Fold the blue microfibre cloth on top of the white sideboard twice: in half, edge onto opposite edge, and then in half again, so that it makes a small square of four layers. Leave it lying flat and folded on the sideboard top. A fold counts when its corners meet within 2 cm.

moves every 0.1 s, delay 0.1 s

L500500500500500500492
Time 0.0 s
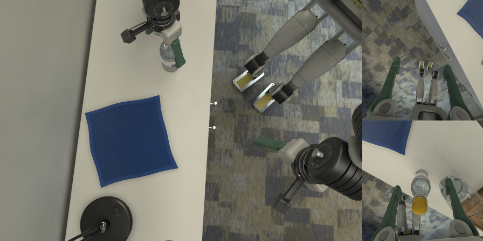C583 R489680329500600500435500576124e495588400 L562660244500600500435500576124e634576235

R496498496 L496503499500501501500
R490495490 L490507498499504502474
R482493481 L481513497499507504500
R474493472500501500487 L472518496498509506470
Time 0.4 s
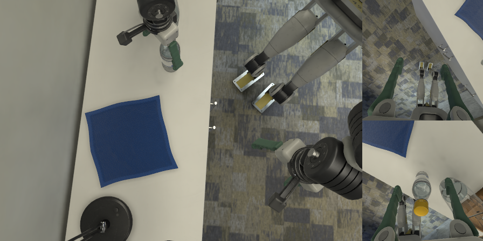C583 R486678326500600500435500576124e495588398 L559662244498600499438499578102e633577234

R472496468500498500500e509499463 L467521494498510507500
R475500470500491501472e510500463 L464522493498510508472
R483505476500484501500e508502471 L465522495498509508500
R492511483500479501462 L467520496498508508472
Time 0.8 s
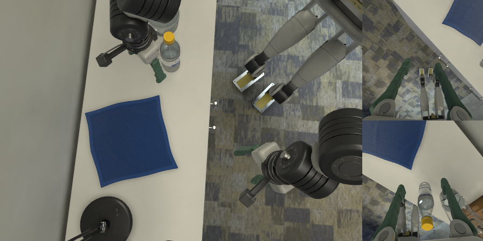C583 R475678312501600501426500567091e500589380 L542673241487599498452496587062e625584233

R497514487500477500500 L467519497497507508500
R499515487500477500467 L467520497497507508482e487522494
R500516487499478500500 L468520497497506507500e486523495
R500515488499479500478 L470520497497505507500e486518499
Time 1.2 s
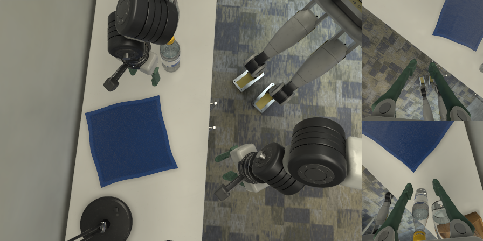C583 R474684306501600501408500538045e501591373 L528682240476597496462495592036e618593232

R501518487500478500500 L466522498497505507500
R503523486500474500500 L461527499496505508500
R505527485501473500500e500517482 L456530498495504508500
R505530485501474501500e500519481 L454532498495502509500
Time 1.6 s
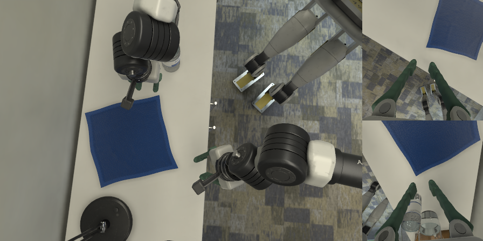C583 R475694300501600502400501501036e501596366 L512693239466594492469496595036e609602234

R506529486501478501500e499520485 L457529498495500508500
R507525488500482501500 L464525499496499507500
R506520491500486500500 L471519500496498506500
R505515494500490500500 L479514499497498505500
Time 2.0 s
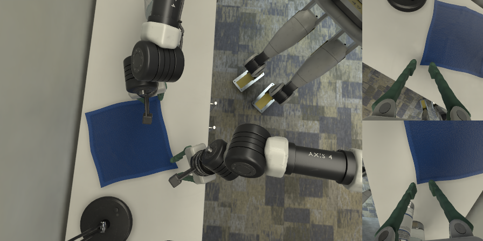C583 R478705295499600503404500473036e502604359 L496704239458590487468499595036e599613240

R503509496500495500500 L488508499
R501504498
hold
L500500500
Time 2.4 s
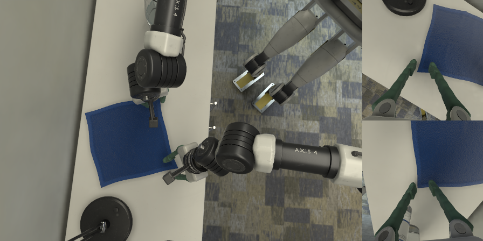C583 R479708294499600503405500468036e502605358 L492706238456588485467499594036e598615241

hold
R500500500
hold
hold
R503508501500495500500 L503508501
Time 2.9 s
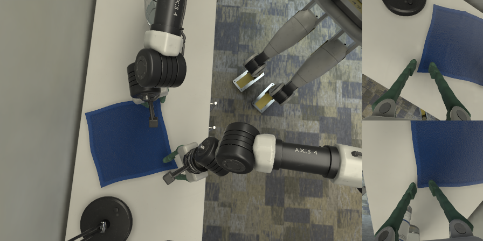C583 R479708294499600503405500468036e502605358 L492706238456588485467499594036e598616241

R505516502500491500500 L506516501500499499500e499503500
R504518501500494500500e493513503 L504518500e498506500
R501514500e493515502 L501513500
L501509500
